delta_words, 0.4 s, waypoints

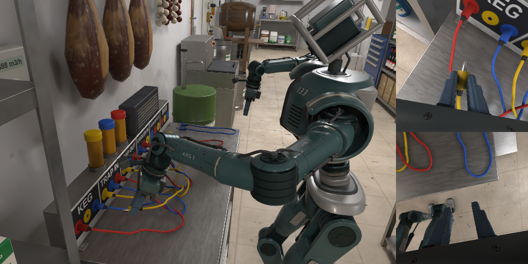R 242 507 1357, -14 99 2, 18 1 98, 32. L -158 541 676, -42 91 -6, -15 0 99, 16. Base. Camera 647, 1 42 91, 100 -3 0

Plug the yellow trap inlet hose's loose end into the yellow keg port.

R right 0 L left 59 down 20 away 2 cw 18 close 16 B500500500
